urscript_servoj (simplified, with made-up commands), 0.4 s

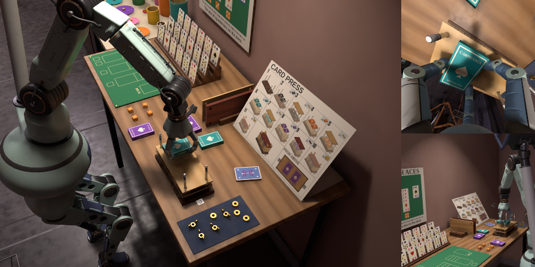R joints 44 18 109 10 47 40, 312 -308 107, 0 1 -100, 0 -100 -1, 67, tips 0 -47 147, 33 21 146, -32 21 145. Torso joints 228. Base. Camera -28 -1146 1079, 32 63 -71, 89 -45 0
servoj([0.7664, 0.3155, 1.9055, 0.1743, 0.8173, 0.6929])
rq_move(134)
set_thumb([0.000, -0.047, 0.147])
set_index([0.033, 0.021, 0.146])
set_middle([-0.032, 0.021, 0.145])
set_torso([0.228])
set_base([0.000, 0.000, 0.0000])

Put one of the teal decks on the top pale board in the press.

servoj([0.7657, 0.3559, 1.9136, 0.1842, 0.7730, 0.6673])
rq_move(162)
set_thumb([0.000, -0.034, 0.145])
set_index([0.032, 0.012, 0.145])
set_middle([-0.033, 0.012, 0.145])
set_base([0.000, 0.000, -0.0001])
